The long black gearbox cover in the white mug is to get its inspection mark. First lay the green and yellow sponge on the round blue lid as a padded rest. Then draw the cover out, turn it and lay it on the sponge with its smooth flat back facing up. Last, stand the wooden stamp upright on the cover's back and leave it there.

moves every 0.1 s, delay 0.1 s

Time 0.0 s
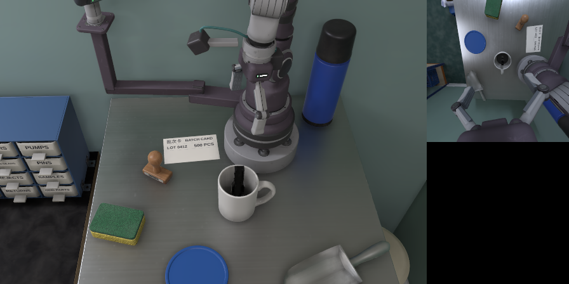C550 R508619372489599494472502596092e527583419

hold
R494506500500502501500
R485515499499504502500
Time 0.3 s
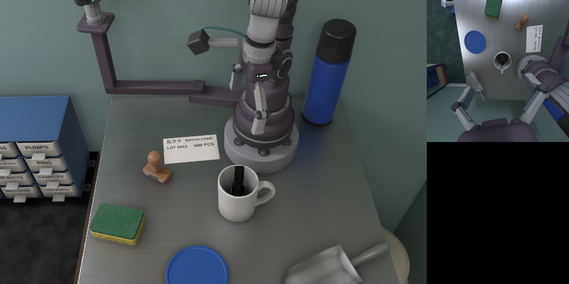C550 R508619372489599494473502596092e527583419

R473526498498507504500
R464535496497509506500
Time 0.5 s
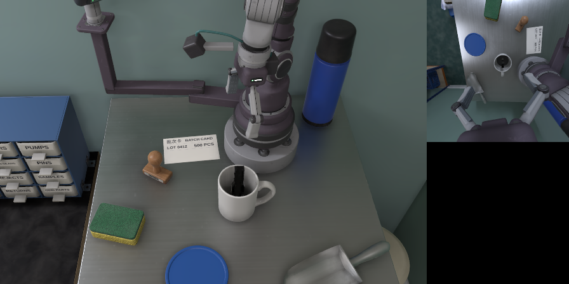C550 R505622372488599494475503597092e528583418

R456541494498511508500e490499487
R451544493499512511500e472499485
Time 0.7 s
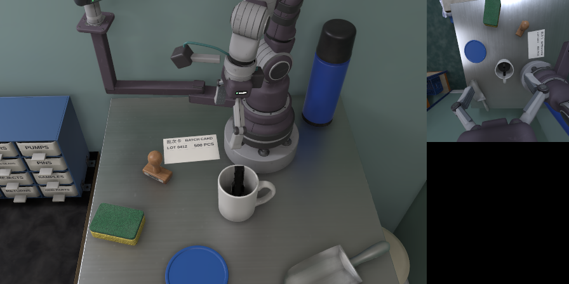C550 R499628371485599493480504598092e530583417

R448545493500513513500e457502482
R448545493502513514500e452507476
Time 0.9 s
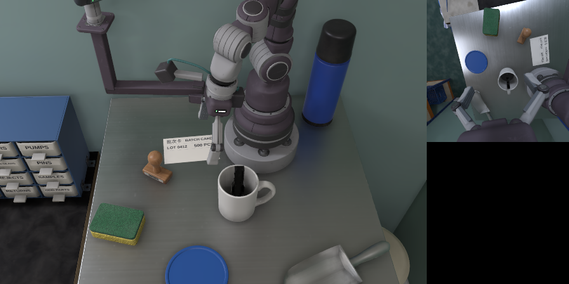C550 R491636370479598494487504599092e526583414

R448546493503513514500e452513470
R448547492504512515500e455520465
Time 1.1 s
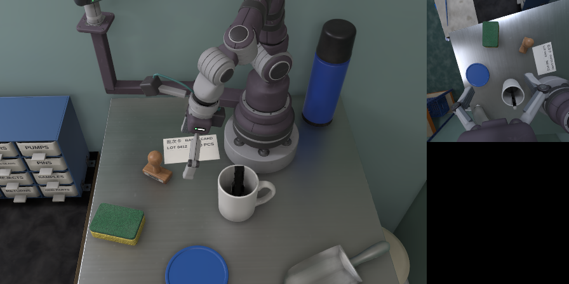C550 R482643368472596496495503600092e518584411

R448547492503512515500
R449547491503513515500
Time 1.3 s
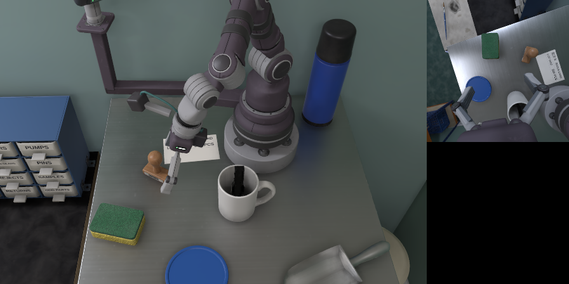C550 R473651367464593500502500600092e510586405

R451545491502513514500
R454543492502512514500
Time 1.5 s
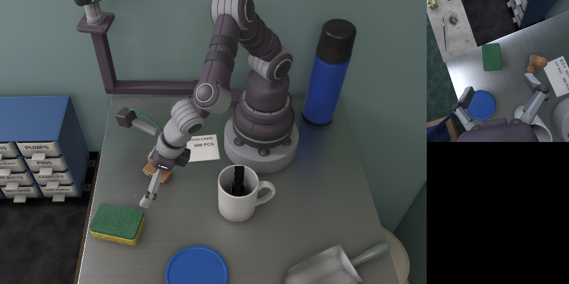C550 R464659365457590505510499600092e503591399

R459538493502510513500
R465532494502508511500
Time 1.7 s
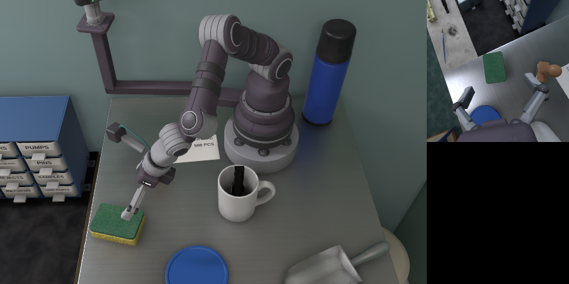C550 R457666364451587509517499599092e498598393

R475523495501506508500
R486513497
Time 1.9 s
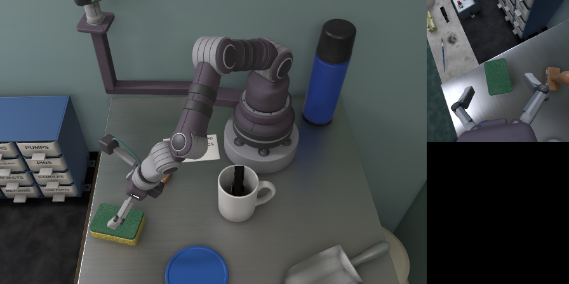C550 R451671363447584513521499598092e496605388

hold
hold
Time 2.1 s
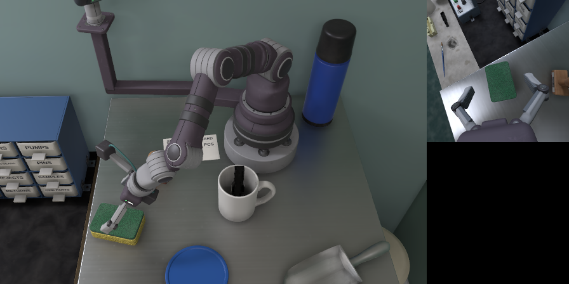C550 R449673363445582514523500597092e495608386

hold
R500502500
R499511500
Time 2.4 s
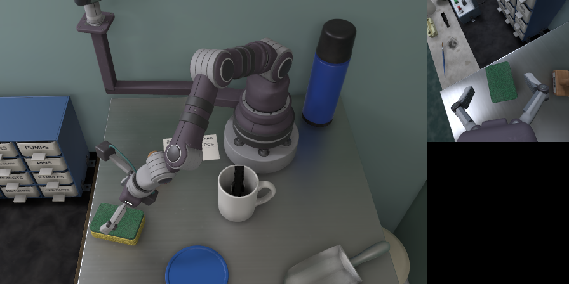C550 R449673363444582513523500597092e495609386

R499521500
R499529500
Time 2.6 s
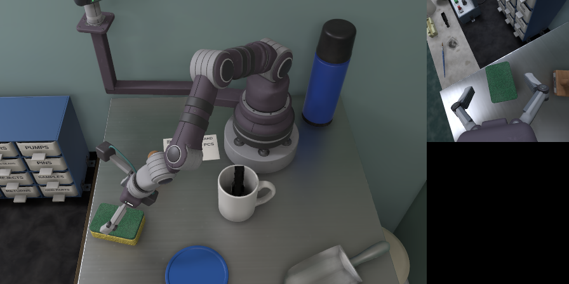C550 R448674363444582513523500597092e495609385

R500532500
R500530500
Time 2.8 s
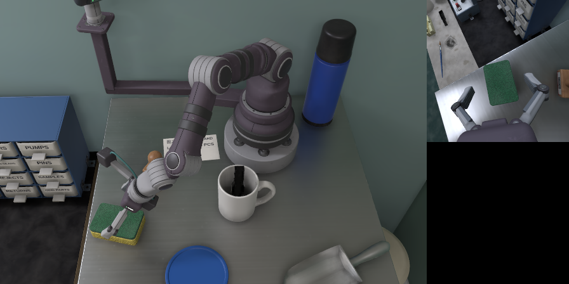C550 R448679363444582514523500597092e494612384

R500524500
R500516500
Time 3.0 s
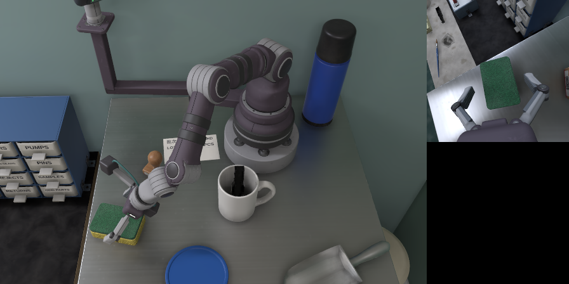C550 R448684363444582514523500597092e494616383

hold
hold
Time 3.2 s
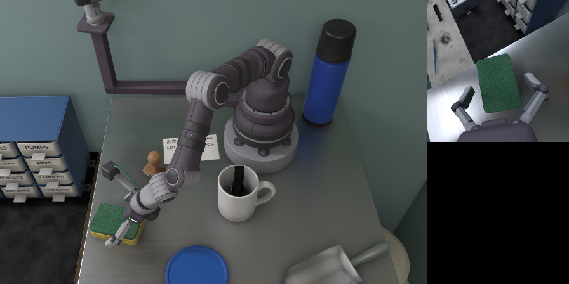C550 R448688363444582514523500597092e493618382

hold
hold
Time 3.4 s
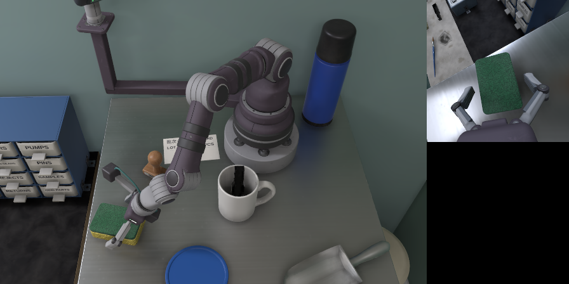C550 R448689363444582513523500597092e493619382

R500500500500500500460
R500500500500500500460
R500500500500500500460
hold
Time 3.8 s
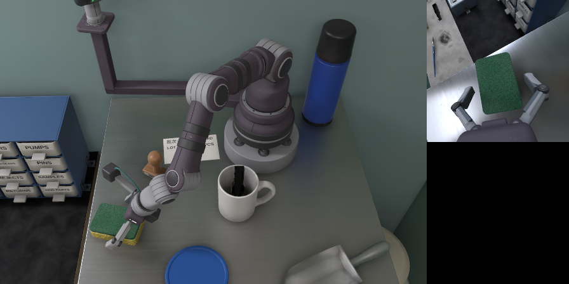C550 R448689363444582513523500597091e493619382

R500500500500500500464
hold
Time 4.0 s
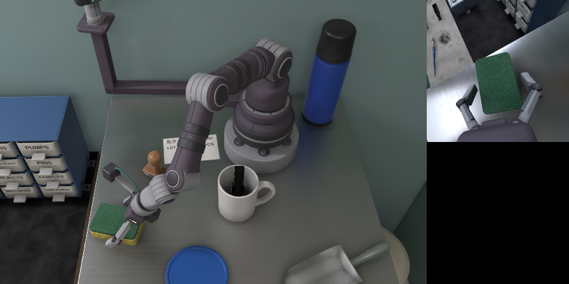C550 R448689363444582513523500597079e493619382

hold
hold
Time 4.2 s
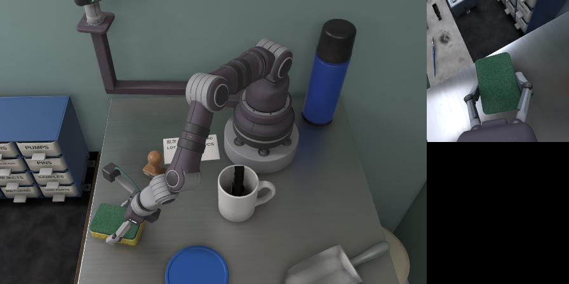C550 R448689363444582513523500597062e493619382

hold
hold
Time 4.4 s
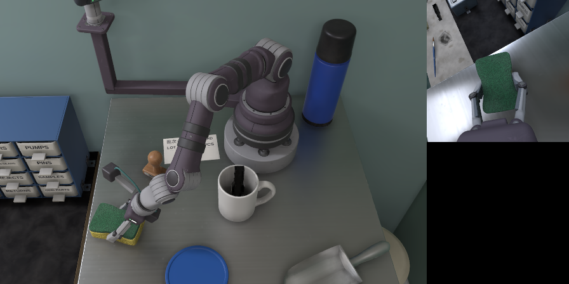C550 R448688363444582513523500597053e493619382

hold
hold
R501487500
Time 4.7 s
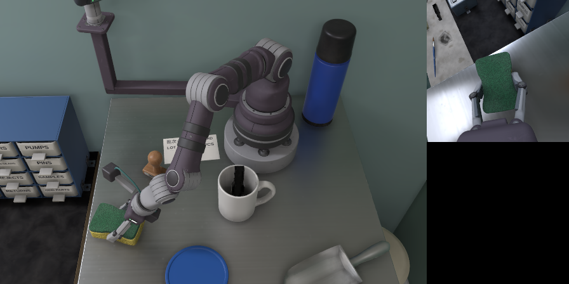C550 R448688363444582513523500597052e493619382

R504474498500499500500e501482506
R516468489500493500500
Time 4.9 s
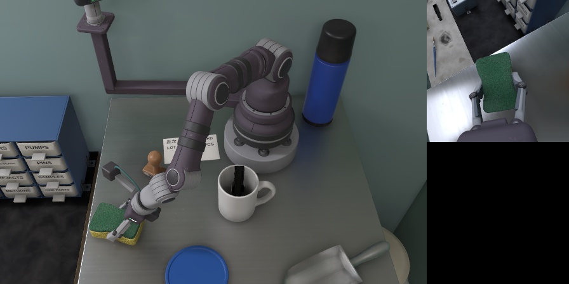C550 R448686363444582513523500597052e493618382

R531471478500486500500
R545479469500480500500
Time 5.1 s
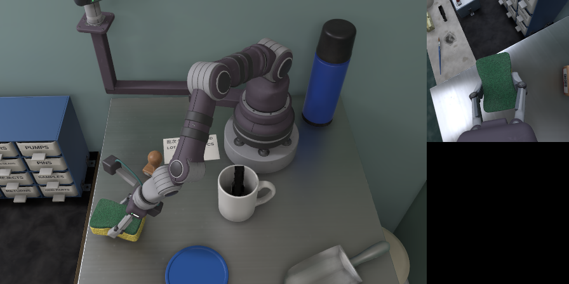C550 R451681361444582511519500598052e494614384

R553486465500477500500
R556491464500476500500
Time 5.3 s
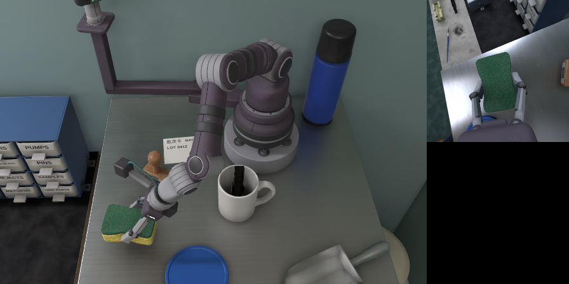C550 R459677355443582504507500600052e497609384

R557494463500476500500
R555496465500477500500
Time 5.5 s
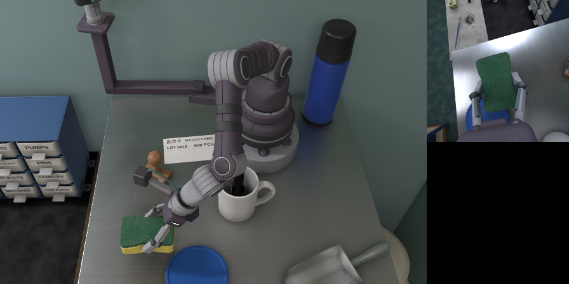C550 R469676349443582496493500600052e501607382

R550498468500479500500e520500491
R541504474500482499500e515505491
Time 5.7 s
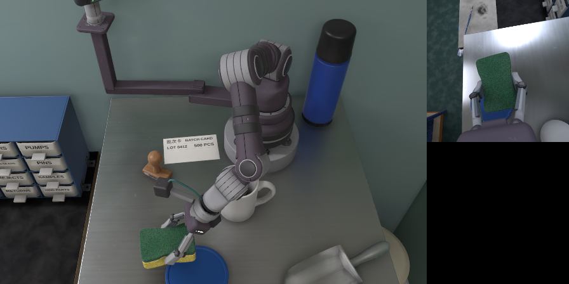C550 R478675343443582489480500598052e506606380

R531509481500487499500e510508491
R518509489500492500500
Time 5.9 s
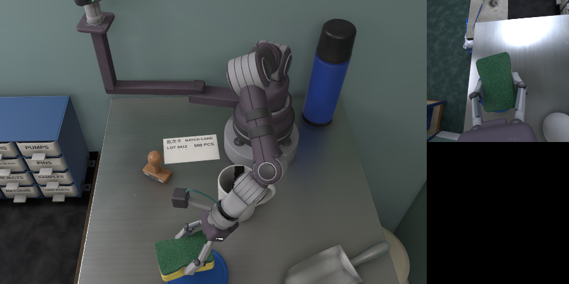C550 R485675339445582483470500595052e509606379

hold
hold
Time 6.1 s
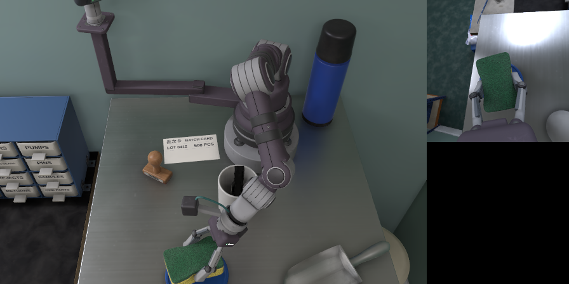C550 R488677337446582481466500594052e510608378

hold
R500500500
hold
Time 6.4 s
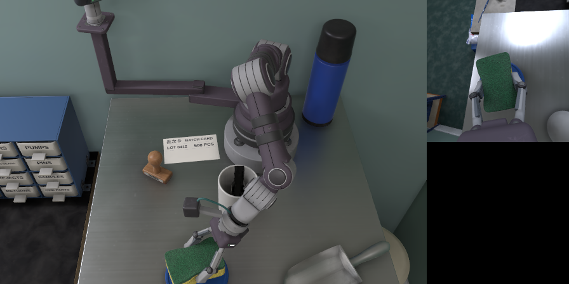C550 R488677337446582480465500594052e511608377

R501505500
R502515501
R502521501
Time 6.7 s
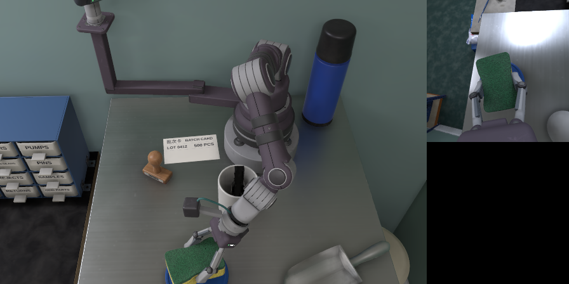C550 R488678337446582480465500594052e511608377

R501522501
R501517501
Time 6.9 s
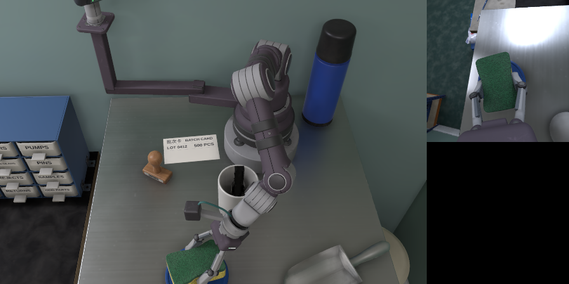C550 R488681337446582480465500594052e511610376

hold
R500504500
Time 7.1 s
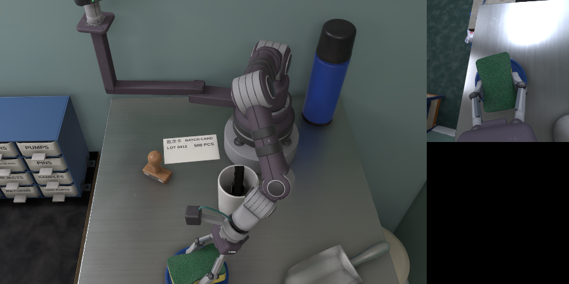C550 R489684337446582480465500594052e511613375

hold
hold
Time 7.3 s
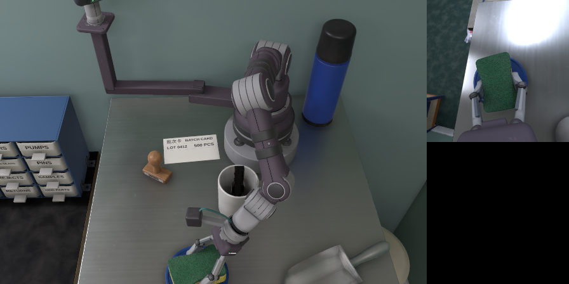C550 R489685337446582480465500594052e511613375

hold
R500500500500500500530
hold
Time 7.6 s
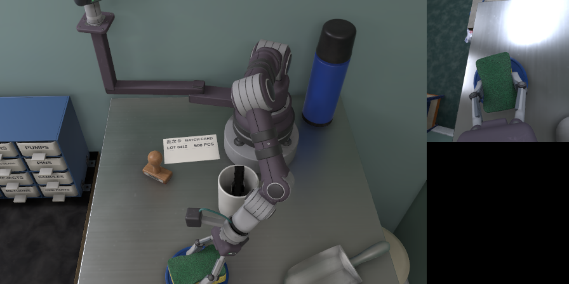C550 R489685337446582480465500594052e511613375

hold
hold
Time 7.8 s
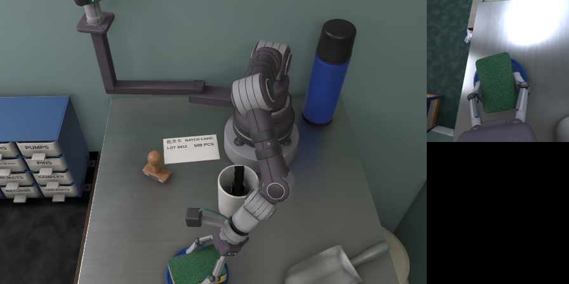C550 R489685337446582480465500594060e511613375

hold
hold
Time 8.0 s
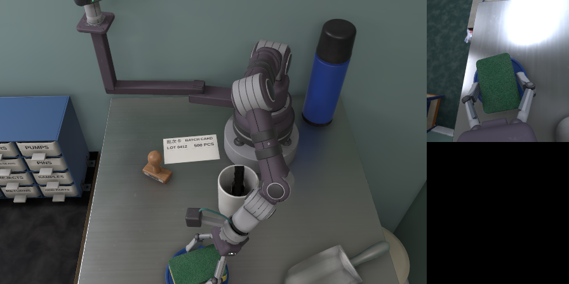C550 R489685337446582480465500594075e511613375

hold
hold
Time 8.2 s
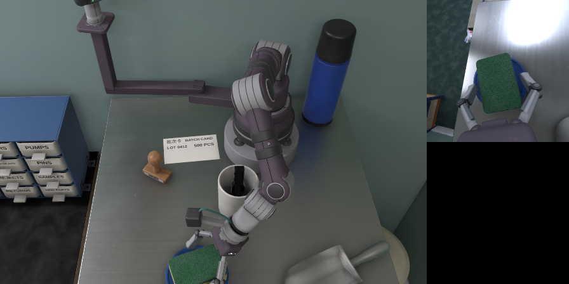C550 R489685337446582480465500594082e511613375

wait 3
Re507496500
Re513493499
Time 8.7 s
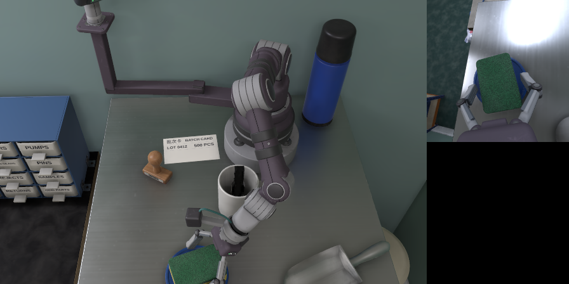C550 R489685337446582480465500594082e511613375

Re518492499
Re519493499
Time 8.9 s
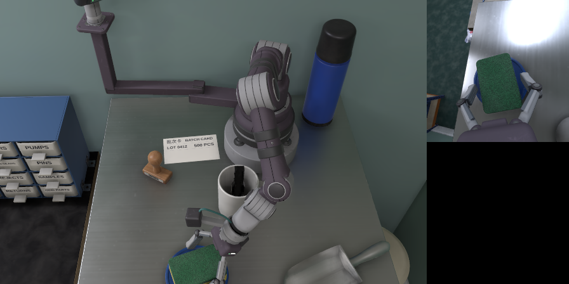C550 R489685337446582480465500594082e513612375

Re519495499
R500495500e518492501
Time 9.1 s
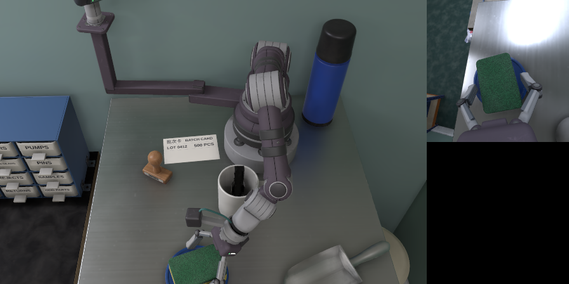C550 R489685337446582480465500594082e516611374

R500483500e514486506
R501471501499503498500
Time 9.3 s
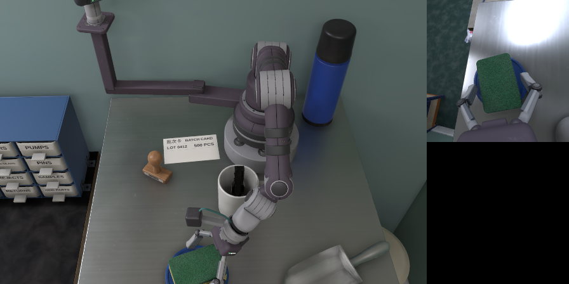C550 R489685337446582480465500594082e519610374

R505463505497511495500
R508463510494519492500
